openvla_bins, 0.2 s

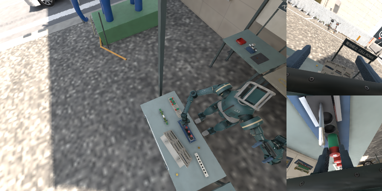R 573 420 1592, 31 82 48, 92 -39 7, 26. L 874 441 900, -88 48 -4, -47 -86 17, 110. Base. Camera 1743, -12 -44 -89

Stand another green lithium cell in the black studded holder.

128 128 128 128 128 128 93 128 128 128 128 128 128 255 128 128 128
